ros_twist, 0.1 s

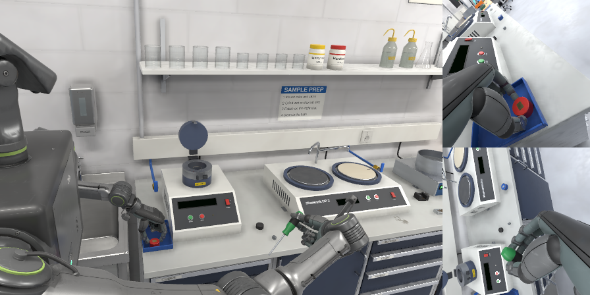R 776 134 304, -39 91 -15, 61 14 -78, 19, tips 17 35 148, 28 72 150, 7 73 149, -12 51 67, -26 50 60. L 350 487 32, 1 0 -100, -100 0 -1, 20, tips 17 -32 148, 18 -86 149, 8 -53 78, -12 -50 68, -26 -49 62. Camera 263 -644 902, 28 88 -38, 96 -28 5

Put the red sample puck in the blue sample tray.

right_twist: {linear: {x: 0.000, y: 0.000, z: 0.000}, angular: {x: 0.00, y: 0.00, z: 0.00}}
right_gripper: {position: 0.004}
right_thumb: {thumb_x: 0.000, thumb_y: 0.000, thumb_z: 0.000}
right_index: {index_x: 0.000, index_y: 0.000, index_z: 0.000}
right_middle: {middle_x: 0.000, middle_y: 0.000, middle_z: 0.000}
right_ring: {ring_x: 0.000, ring_y: 0.000, ring_z: 0.000}
right_little: {little_x: 0.000, little_y: 0.000, little_z: 0.000}
left_twist: {linear: {x: 0.000, y: 0.000, z: 0.000}, angular: {x: 0.00, y: 0.00, z: 0.00}}
left_gripper: {position: 0.024}
left_thumb: {thumb_x: -0.001, thumb_y: 0.029, thumb_z: 0.000}
left_index: {index_x: 0.003, index_y: -0.031, index_z: 0.001}
left_middle: {middle_x: 0.000, middle_y: 0.000, middle_z: 0.000}
left_ring: {ring_x: 0.000, ring_y: 0.000, ring_z: 0.000}
left_little: {little_x: 0.000, little_y: 0.000, little_z: 0.000}
